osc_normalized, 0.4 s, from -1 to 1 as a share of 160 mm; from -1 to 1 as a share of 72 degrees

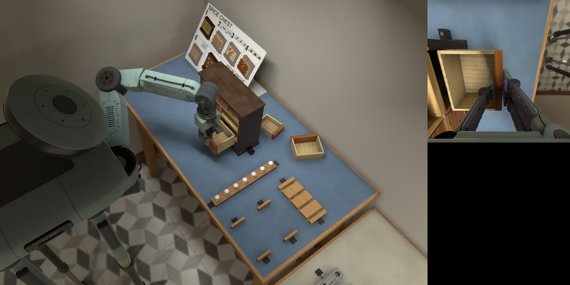R 598 20 122, -1 0 -100, -100 1 1, 12. Base. Camera 98 -714 1339, 34 47 -82, 81 -59 0

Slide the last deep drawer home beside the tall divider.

[0.043, -0.003, -0.002, 0.000, 0.000, 0.000, 1.00, 0.000, 0.000, 0.000]
